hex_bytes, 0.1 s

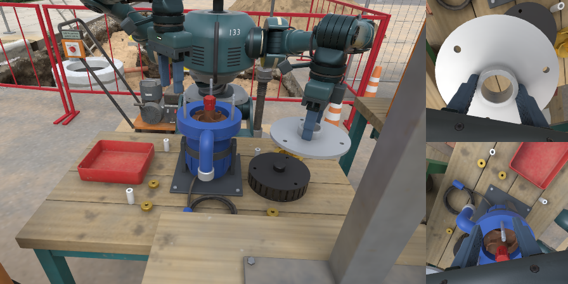R -92 229 616, -1 100 0, -65 0 76, 46. L 234 300 543, -1 100 0, 54 0 84, 56. Base. Camera 1260, 1 53 85, 100 -3 0

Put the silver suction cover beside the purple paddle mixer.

6CB82C7DA8057F8A1D94571F8139228097FC803956800800800
